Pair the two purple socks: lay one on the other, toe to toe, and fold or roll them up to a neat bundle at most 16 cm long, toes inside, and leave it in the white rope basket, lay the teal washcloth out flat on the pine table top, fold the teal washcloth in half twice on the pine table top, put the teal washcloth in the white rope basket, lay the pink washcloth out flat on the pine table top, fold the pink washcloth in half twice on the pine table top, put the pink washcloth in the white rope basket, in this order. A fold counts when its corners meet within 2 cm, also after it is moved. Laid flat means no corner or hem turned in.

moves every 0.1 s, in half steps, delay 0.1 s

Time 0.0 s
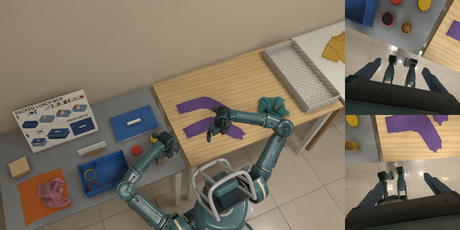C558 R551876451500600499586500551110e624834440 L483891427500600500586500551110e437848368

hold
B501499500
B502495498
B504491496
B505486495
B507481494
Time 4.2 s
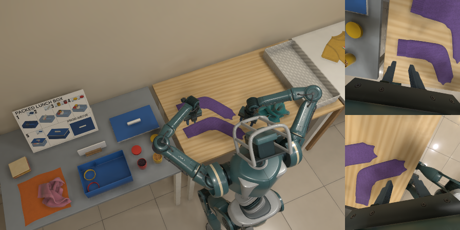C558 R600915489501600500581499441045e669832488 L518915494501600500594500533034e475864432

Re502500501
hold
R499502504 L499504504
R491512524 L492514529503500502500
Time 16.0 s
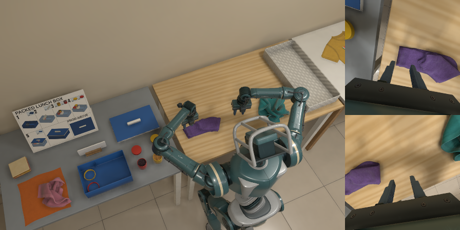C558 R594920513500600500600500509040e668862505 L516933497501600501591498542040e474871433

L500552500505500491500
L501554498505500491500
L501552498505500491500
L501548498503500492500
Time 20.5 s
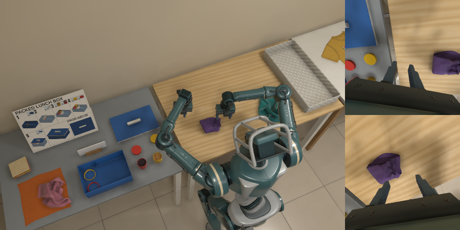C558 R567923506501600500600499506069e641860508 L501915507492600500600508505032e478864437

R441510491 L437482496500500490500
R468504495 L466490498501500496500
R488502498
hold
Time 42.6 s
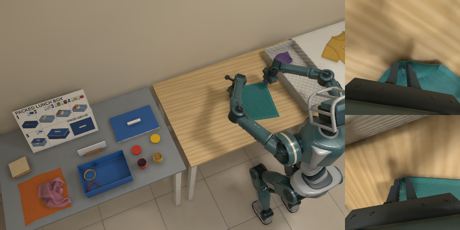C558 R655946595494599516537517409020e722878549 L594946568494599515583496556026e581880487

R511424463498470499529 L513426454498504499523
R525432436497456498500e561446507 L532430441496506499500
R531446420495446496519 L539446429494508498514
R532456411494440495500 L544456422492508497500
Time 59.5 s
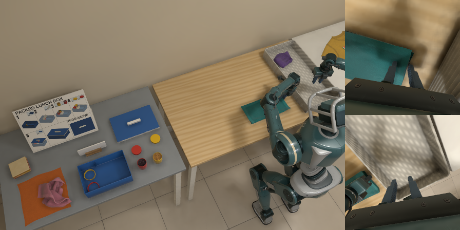C558 R726914567500600500600500504030e791862530 L677950559489599496592512537026e631881509

L491512495500500497491
L488512496500500497493
L489512494
L491512495
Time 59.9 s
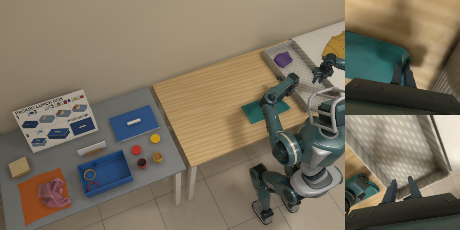C558 R726914567500600500600500504030e791862530 L675949558489599496592512537008e629881509

hold
hold
L487484494504500488500e458484495
L476454491509500476500e417464482
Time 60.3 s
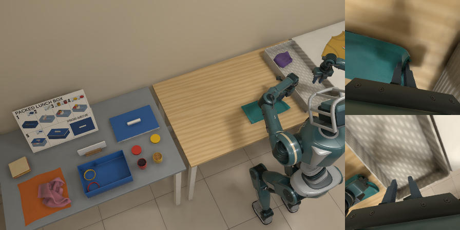C558 R726914567500600500600500504030e791862530 L675949558490599496592511537008e625880508

L466422488515500466500e382462468
L462406483515500461500e378466457
L449410477513500464500
L436424472511500470500
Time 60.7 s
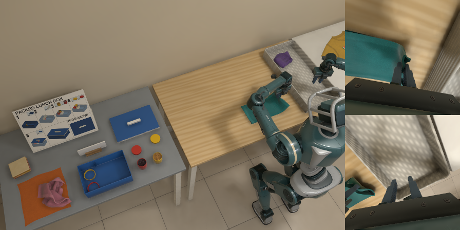C558 R726914567500600500600500504030e791863530 L667934555514599506592485537007e600872500

L421438468511500473500
L413454464510500475500
L410476462509500476500
L407494459509500476500
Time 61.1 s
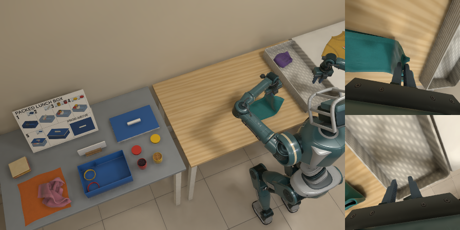C558 R726914567500600500600500504030e791863530 L651922549532594514587465535007e578874484

L406514461509500476500
L412532463510500475500
L421550468510500475500
L433560472509502476500e467542420
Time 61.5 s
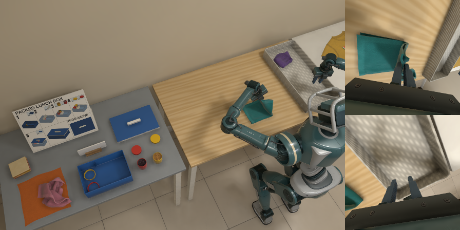C558 R726914567500600500600500504030e791863530 L632925541549585520579447532007e564884463

L448570479507502478500
L463572486509500479500
L476566489506500482500
R497500498500500500506 L479554491507500485524
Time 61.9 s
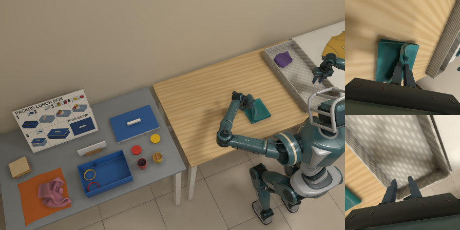C558 R726914567500600500600500504030e791863530 L622940537562575525569434528007e561893452

R479502491501496498500 L481524492
R458504482501490498514 L481500492500500500520
R432506469500486500500 L482486494497500508500
R413508462500482500509e444476532 L485484496495500509504
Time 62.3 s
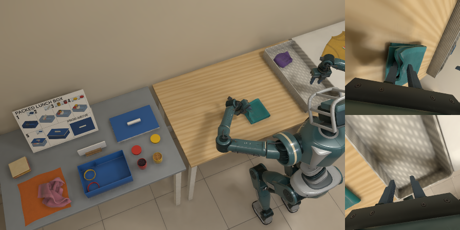C558 R720914565500600500600500509045e786861534 L617944535565572526567430526032e561894449

R404508457500480500500e431472535 L488484496495500509500
R401508454500478500508e424476534 L489482494495500509500
R404510457499480502500e422482530 L489484494495500509500
R402508456499480502508 L491482495497500510500
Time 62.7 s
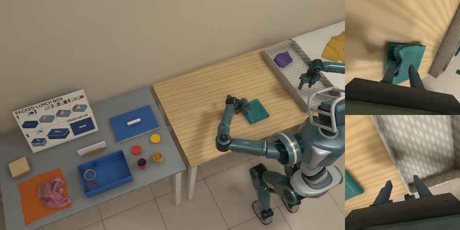C558 R700916556501600500597499523061e771856541 L615940534560577524571436528033e560891449

R402508456500482500500 L487482494497500510500
R404508457500482500505 L483480492494500513503
R403508458499488502500 L473478486490500523500
R401508460499494502503e403490507 L462474480485500534500
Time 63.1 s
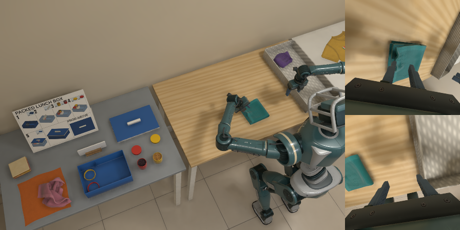C558 R680918547501600500593499536074e751854546 L612936533552583521577444531036e560887449

R401506460 L456470475482500542500
R400506459502500501504 L451468471482500545500
R403508458 L451470471481500543500
R406506461502500501503 L453472473482500542500
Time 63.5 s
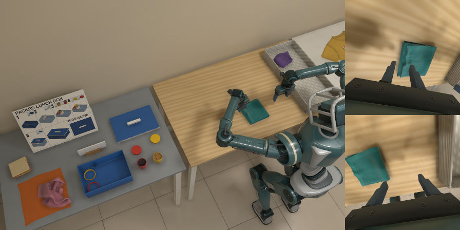C558 R659919539501600500593500537081e729853545 L602930528525596511589473536036e561879452

R419504467 L459476478484500536497
R439504474499500502500e441502481 L470480484488500528497
R467502487 L485488490492500517500e504482508
R490500497
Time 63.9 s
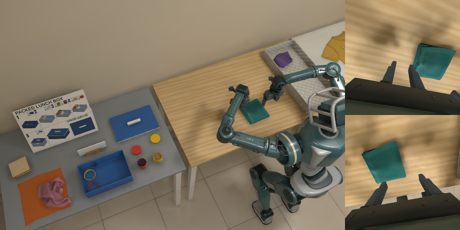C558 R643920532500600500593500537084e716854541 L594925523501600501593499537033e562875455

R500500500 L500500500
hold
hold
hold
R478526508500498500496
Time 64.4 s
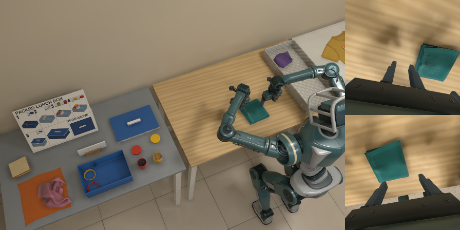C558 R643920532500600500593500537084e716854542 L594925523500600500593500537033e562874455

R455552518500494500492
R441574522500492500500
R444580522500494500500
R463580514500496500500
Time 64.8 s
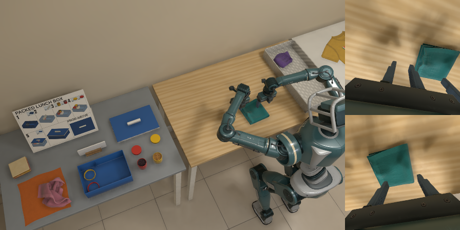C558 R634932536500600499591500541076e706864540 L594925523500600500593500537033e562874455

R481572508502498501500
R493564502
R497554500502500501460
R500534500500500500490
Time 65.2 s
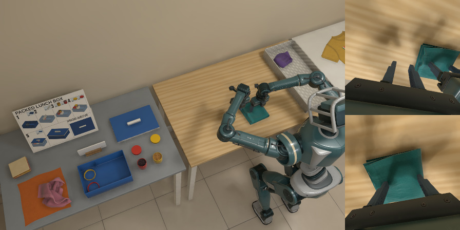C558 R630945537500600500591500542076e702871540 L594925523500600500593500537033e562874455

R500514500500500500490
R502510501500500500490
R502510501500500500490
R503510500498500499490
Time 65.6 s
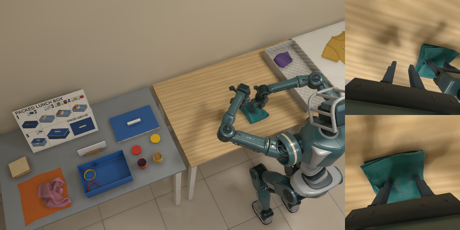C558 R630948537500600500591500542058e702873539 L594925523500600500593500537033e562874455

R503510500498500499490
R503510500500500500490
R503510500500500500490
R503510500500500497490
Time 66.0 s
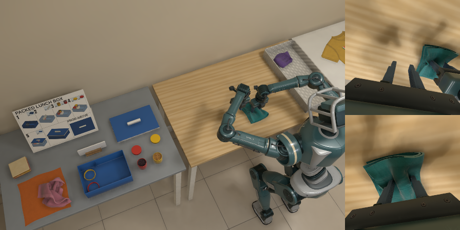C558 R630948537499600500591501542041e702873540 L594925523500600500593500537033e562874455

R501510498500500497490
R501510498498500499490
R503510500500500500490
R503512500500500500490
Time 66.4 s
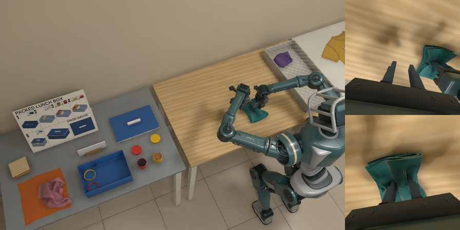C558 R630948537500600500591500542028e702873539 L594925523500600500593500537033e562874455

R503512500498500499490
R503512500498500499490
R503512500498500499490
R503512500500500497490
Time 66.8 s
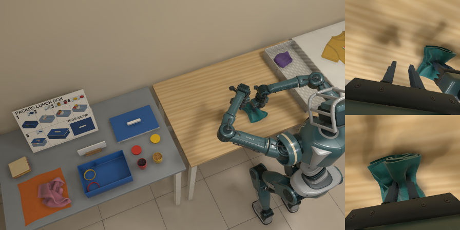C558 R630948537499600500591501542022e702873540 L594925523500600500593500537033e562874455

R503512500500500497490
R503512500500500500490
hold
hold
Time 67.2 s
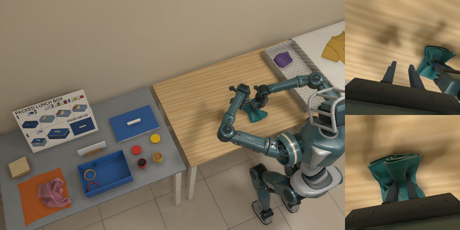C558 R630948537499600501591501542021e702872540 L594925523500600500593500537033e562874455

hold
R502478501
R503442500
R503408500498500499490e509444495
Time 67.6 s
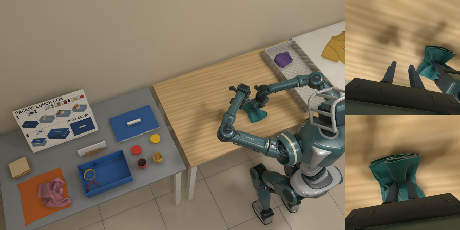C558 R630944537499600500591500542019e703870540 L594925523500600500593500537033e562874455

R503390500498500499490
R510382510500502500491
R521392522
R543412542 L500500500
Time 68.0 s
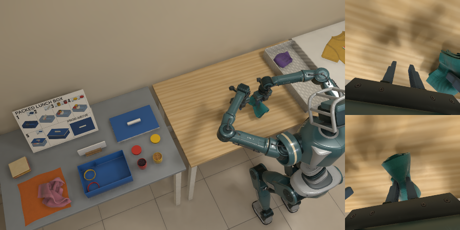C558 R631922539499600500591501542018e707857539 L594925523500600500593500537033e562874455

R562436560
R577464574
R580486579500502497500
R583498582
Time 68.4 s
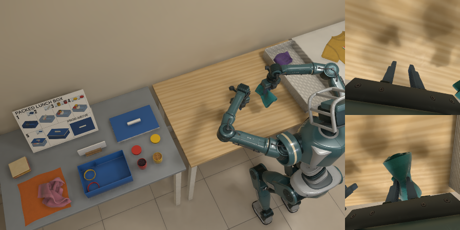C558 R643911549499600500591501542018e717854542 L594925523500600500593500537033e562874455

R583500582500502500500e570502518
R583500582500502500500
R583500582
R585502583501502498500
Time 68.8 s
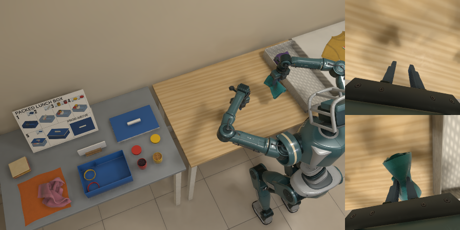C558 R662910568500600500591500541018e736856547 L594925523500600500593500537033e562874455

R583500582
R585498583500504500500
R582500580
R583502582e533506501
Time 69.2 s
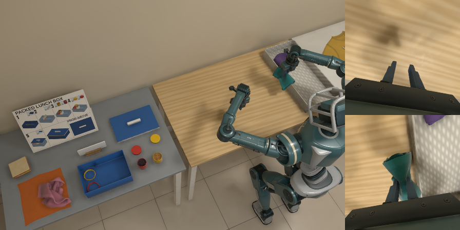C558 R680910585500600500592500539018e746859548 L594925523500600500593500537033e562874455

R583504579
R582514573503502500500
R583532566
R580554553
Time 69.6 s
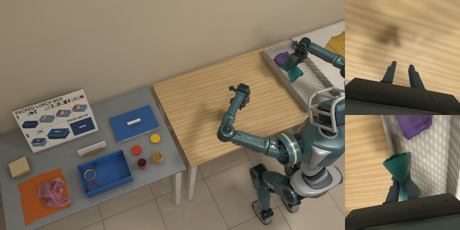C558 R698913601500600500592500539018e752862548 L594925523500600500593500537033e562874455

R576572540500502500500
R569582532
R564580528
R560572527
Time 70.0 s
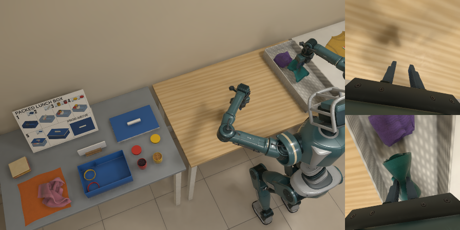C558 R712926608500600500592500538018e757868548 L594925523500600500593500537033e562874455

R563564527
R558550526
R551538523
R523532510
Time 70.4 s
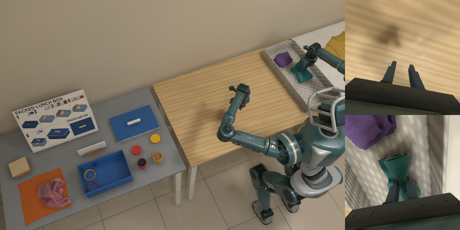C558 R727940614500600500592500538018e762876549 L594925523500600500593500537033e562874455

R498530499
R485528493
R485526493500500500516
R483522492
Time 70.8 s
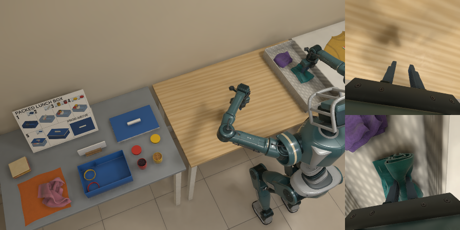C558 R727944614500600501592500538018e761878549 L594925523500600500593500537033e562874455

R485516493498502499521
R483508492
R482508491498500499520
R482508491e493492499
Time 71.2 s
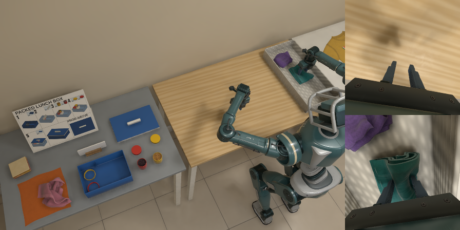C558 R724946613500600501593499537048e760878549 L594925523500600500593500537033e562874455

R482508491499500502520e494492501
R483506492e496500502
R483508492
hold
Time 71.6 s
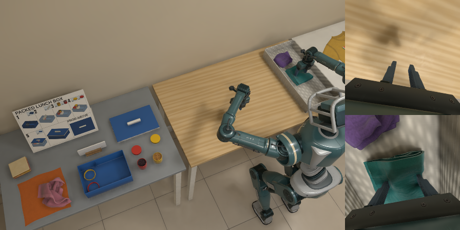C558 R721946612500600501593500537075e759877549 L594925523500600500593500537033e562874455

R491502495
R494476495
R494446495498498499504
R492414491
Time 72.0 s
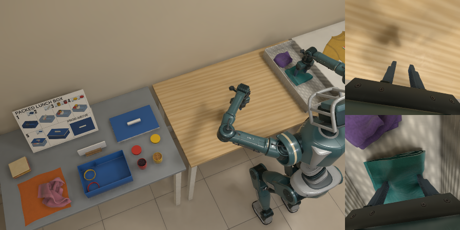C558 R720943611500600500593500538076e760875549 L594925523500600500593500537033e562874455

R487400484500500500517
R477404471
R467414458500500500524
R465430457
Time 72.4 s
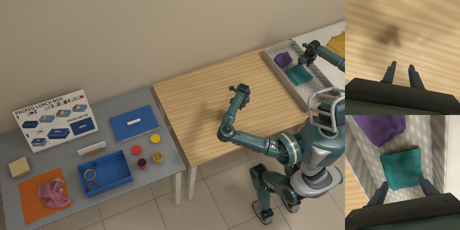C558 R716924607500600500593500538087e762866547 L594925523500600500593500537033e562874455

R473448463
R483474479
R493492492
R498500499
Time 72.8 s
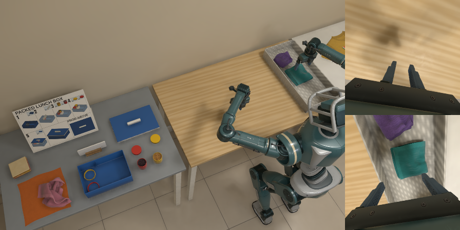C558 R711915601500600501593500538100e762863546 L594925523500600500593500537033e562874455

hold
R498500496500500500491 L503498500
R490496474e509488495 L513490500
R480490448500500500479 L527480501
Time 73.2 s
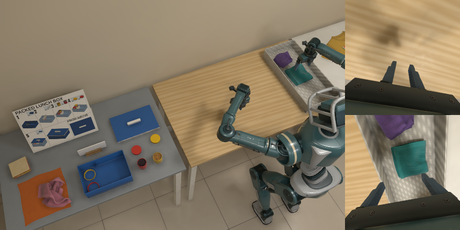C558 R710915600500600500593500538094e762863546 L594925523500600500593500537033e562874455

R472486426 L540470498
R466484414499502502483 L545466498
R464484407 L548464500
R464484407498500499483 L548464500
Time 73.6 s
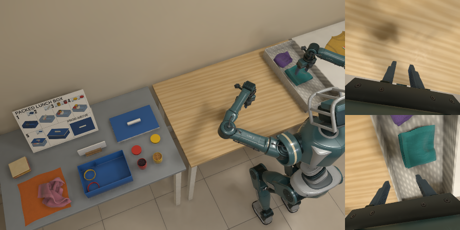C558 R703911582500600500593500537065e767859543 L604917523500600500593500537033e564871459

R464484407 L550464499
R462482406500500500483e496476492 L547464499
R462482406e493474492 L547464499
R466484411497500500488e487476494 L547466499
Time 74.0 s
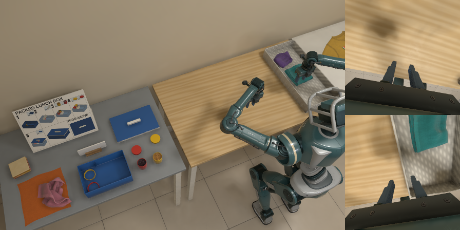C558 R695907562500600501593500537040e767854542 L614910523500600500593500537033e567867465

R470488425497500500500 L538470500
R478492444 L530478501
R486494469 L517488501
R496498489
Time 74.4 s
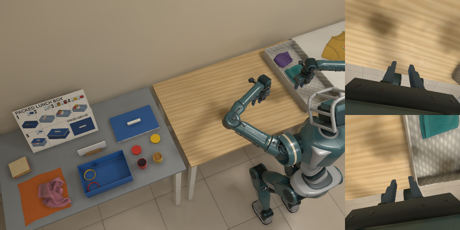C558 R690906551500600500593500537032e765852541 L620905523500600500593500537033e569864468

hold
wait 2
B500502500
B499505500
B498509500
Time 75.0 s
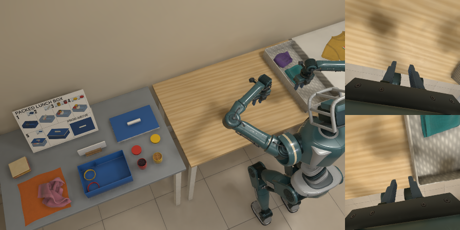C558 R690905550500600500593500537032e764851541 L620905522500600500593500537033e569864468

B497512500
B497516500
B496519500
B496523500
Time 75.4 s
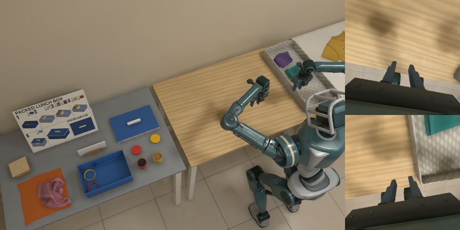C558 R685905547500600500593500537032e758851538 L615905519500600500593500537033e563864464

B495525500
B494528500
B493531500
B493533500
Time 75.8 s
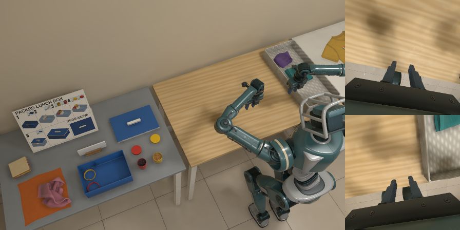C558 R676906541500600500593500537032e748851531 L606905513500600500593500537033e553864458

B493534500
B493536500
B493539500
B492540500
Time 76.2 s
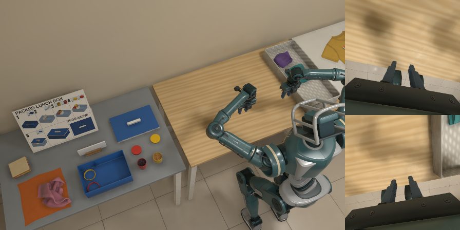C558 R663905533500600500593500537032e736851523 L593905505500600500593500537033e541864450

B492540500
B492540500
B492541500
B492540500
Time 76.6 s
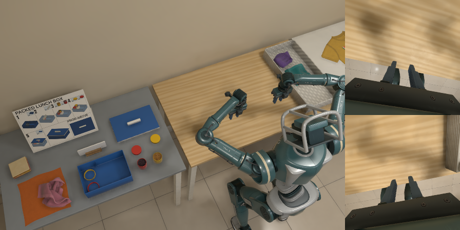C558 R650905524500600500593500537032e725851516 L581905497500600500593500537033e530864442

B492540500
B492539500
B492537500
B492536500
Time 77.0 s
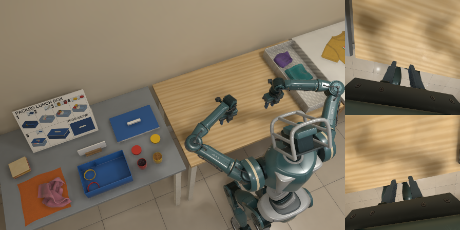C558 R634905514500600500593500537032e707851504 L565905486500600500593500537033e512864431

B493535500
B494533500
B494530500
B494527500
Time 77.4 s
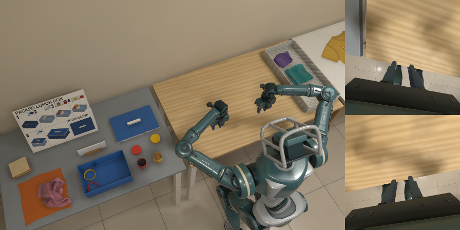C558 R622905506500600500593500537032e695851497 L552905478500600500593500537033e500864423

B495524500
B496521500
B497518500
B497515500
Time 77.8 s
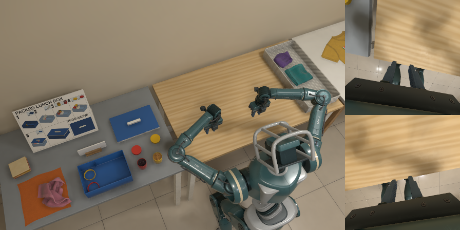C558 R615905501500600500593500537032e689851492 L545905473500600500593500537033e494864419

B498511500
B498507500
B499504500
hold
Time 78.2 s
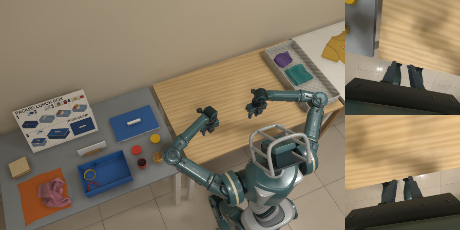C558 R610905498500600500593500537032e684851489 L541905471500600500593500537033e489864416

B500501500
B500502500
B500504500
B500506500
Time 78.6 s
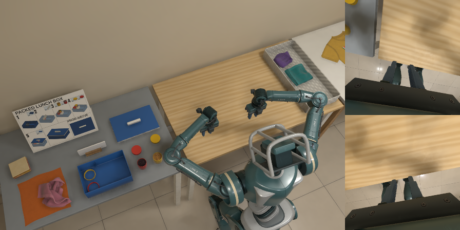C558 R610905498500600500593500537032e684851489 L540905470500600500593500537033e489864416

B500508500
B500509500
B500510500
B500511500
